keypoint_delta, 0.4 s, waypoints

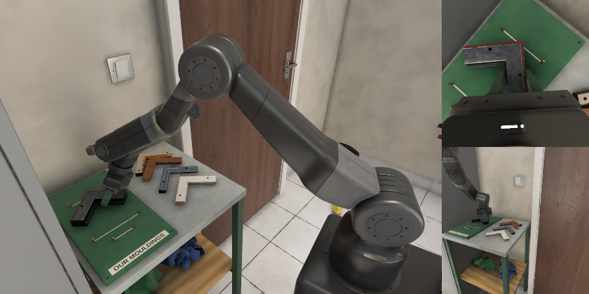R -366 599 658, -48 88 -1, -2 0 100, 43. Base. Camera 633, -1 54 84, 100 2 0

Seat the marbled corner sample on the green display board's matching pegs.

R499502501501500510501500490 B500500500
